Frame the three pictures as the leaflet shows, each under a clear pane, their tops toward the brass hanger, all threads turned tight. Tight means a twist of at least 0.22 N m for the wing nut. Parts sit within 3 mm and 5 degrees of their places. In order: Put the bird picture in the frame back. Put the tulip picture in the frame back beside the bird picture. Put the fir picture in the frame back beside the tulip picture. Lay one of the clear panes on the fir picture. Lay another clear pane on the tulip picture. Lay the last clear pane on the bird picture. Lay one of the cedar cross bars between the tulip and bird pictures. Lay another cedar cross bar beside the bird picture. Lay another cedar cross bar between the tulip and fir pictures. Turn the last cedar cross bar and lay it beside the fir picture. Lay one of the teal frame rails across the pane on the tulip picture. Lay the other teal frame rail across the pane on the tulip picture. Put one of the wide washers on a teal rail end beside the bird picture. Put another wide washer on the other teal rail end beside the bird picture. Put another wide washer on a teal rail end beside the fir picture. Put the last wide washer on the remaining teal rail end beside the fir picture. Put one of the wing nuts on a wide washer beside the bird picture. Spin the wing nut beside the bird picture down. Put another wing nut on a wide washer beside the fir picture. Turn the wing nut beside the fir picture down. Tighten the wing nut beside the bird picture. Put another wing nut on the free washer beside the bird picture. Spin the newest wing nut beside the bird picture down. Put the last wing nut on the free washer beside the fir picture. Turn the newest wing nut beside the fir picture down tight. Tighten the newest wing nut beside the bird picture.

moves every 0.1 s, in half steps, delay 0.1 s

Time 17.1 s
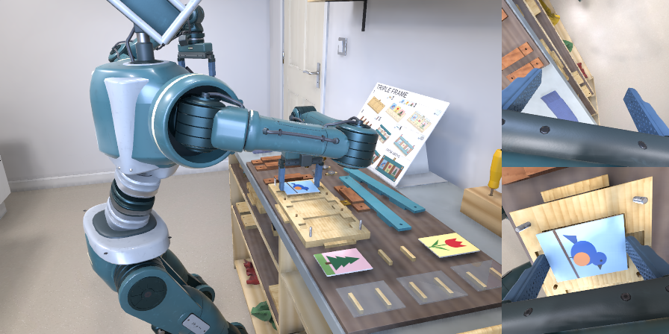C522 R531623510496600503597504523101e549564435 L451554577500600500412500548110e386533593

hold
R503504500
R506506500
R503506500
R500506500
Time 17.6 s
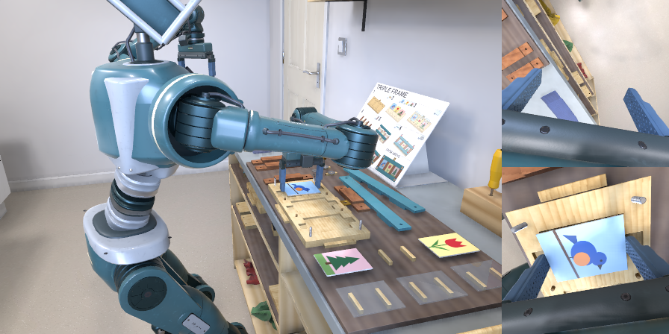C522 R531624510496600503597504523101e549565435 L451554577500600500412500548110e386533593

R501504499
hold
R501502499497502497500
R501504499496502496500
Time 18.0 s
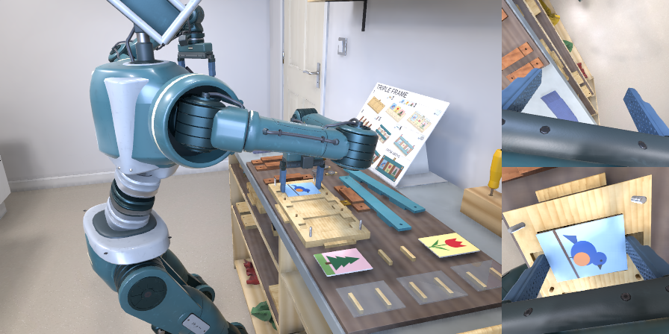C522 R532625510496600502598503522101e549565435 L451554577500600500412500548110e386533593

R500506500496500496500
R500508500496500496500
R500506500497500497500
hold
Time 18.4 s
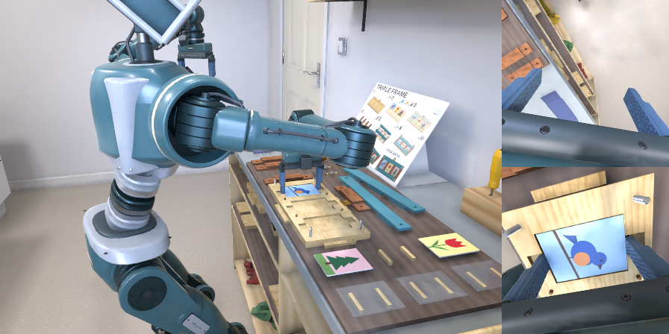C522 R532626510499600500598501522101e549565437 L451554577500600500412500548110e386533593

hold
R500498500500500500510
hold
hold
hold
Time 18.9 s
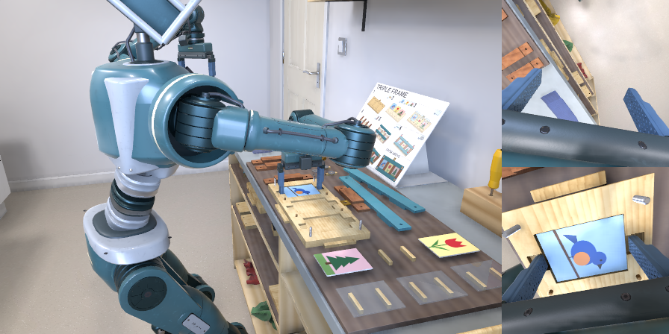C522 R532626510500600500598500522110e549565437 L451554577500600500412500548110e386533593

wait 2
R500484500
R501466499
R512450489
R524444473
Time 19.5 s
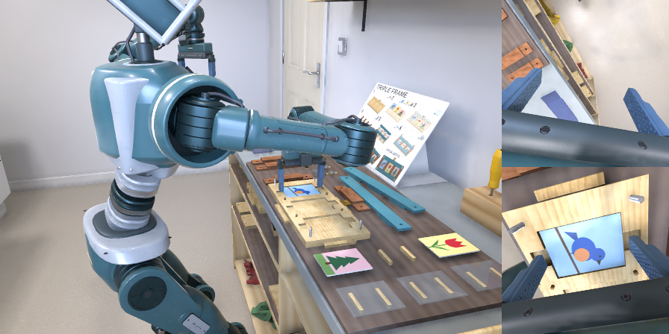C522 R532621510500600500598500522110e549562435 L451554577500600500412500548110e386533593

R547460453
R565486434
R573498426
R574500423
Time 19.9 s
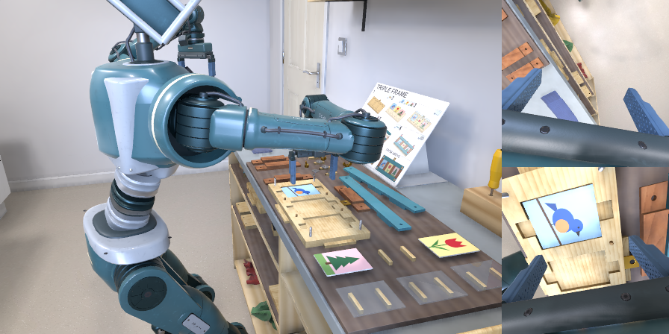C522 R544614498500600500598500522110e551558421 L451554577500600500412500548110e386533593

R574500423
R575500422e489484434
R576500423
R575500425
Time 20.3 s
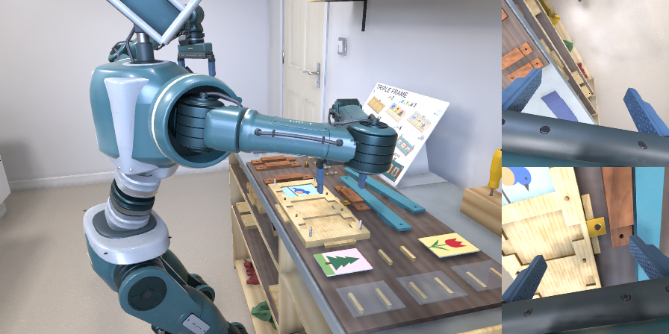C522 R561614482499600500598501522110e548556406 L451554577500600500412500548110e386533593

R574500423
R574500423
R574500423
R575500425
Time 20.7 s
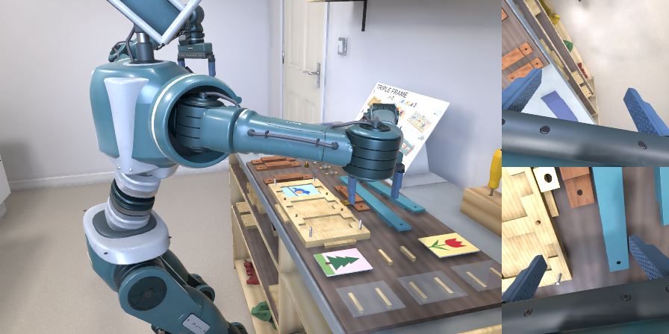C522 R577614465499600500598501522110e545555396 L451554577500600500412500548110e386533593

R575500425
R575500422
R574500423
R573502426499500499500
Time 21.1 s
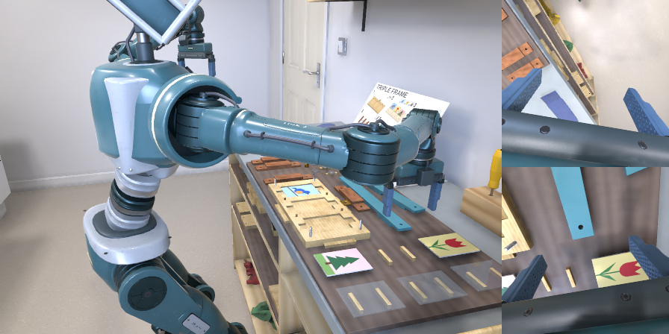C522 R594614448499600500598501522110e544555393 L451554577500600500412500548110e386533593

R563506438
R545512454
R525522474
R509528492
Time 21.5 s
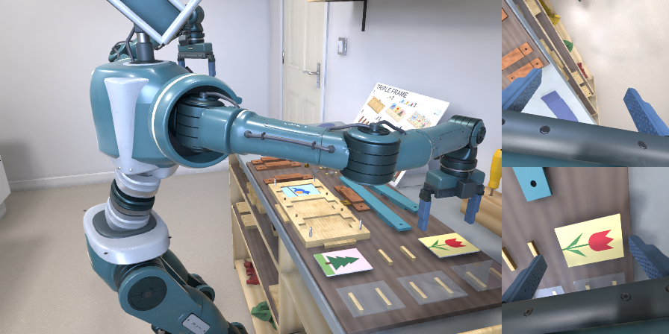C522 R607616436499600500598501522110e545556395 L451554577500600500412500548110e386533593

R501520499
R500508500
hold
hold
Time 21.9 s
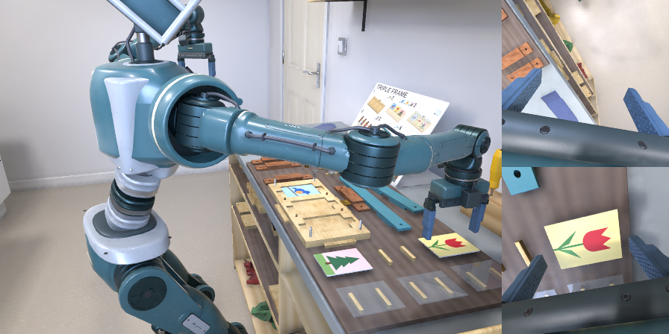C522 R607620436499600500598501522110e545557395 L451554577500600500412500548110e386533593

R501510501
R501520501
R500526500
R501526499
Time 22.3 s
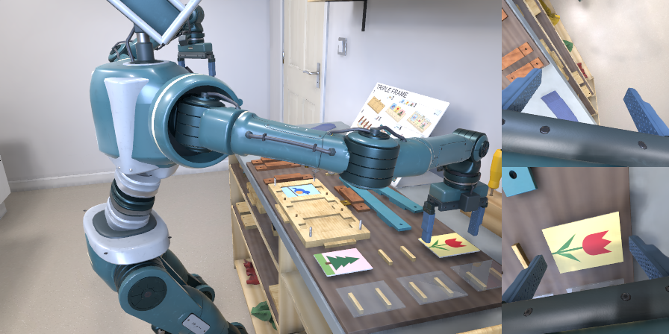C522 R607623436499600500598501522110e545558396 L451554577500600500412500548110e386533593

R501522499
R500516500
hold
hold
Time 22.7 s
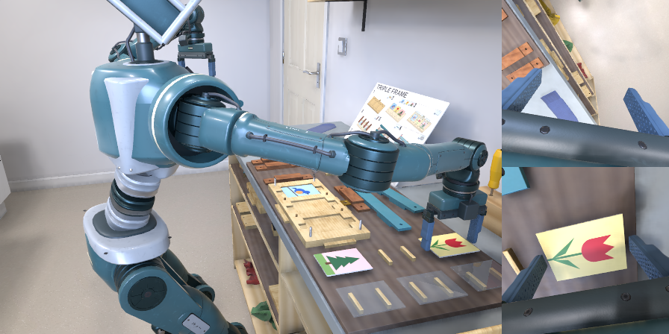C522 R607627436499600500598501522110e545559396 L451554577500600500412500548110e386533593

R500500500500500500483
hold
hold
hold
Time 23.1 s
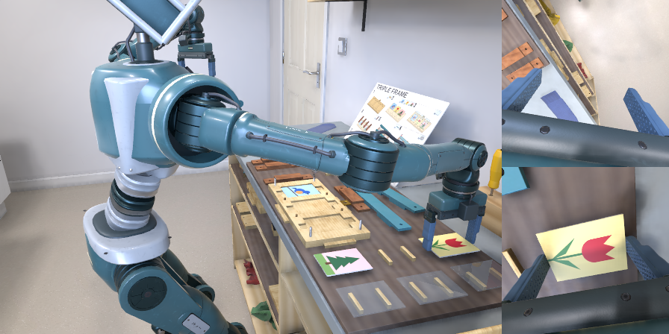C522 R607627436499600499598501522101e545559396 L451554577500600500412500548110e386533593

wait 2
R500486500500500500490
R497470503
R488450508e495476486
R475440517e494472481
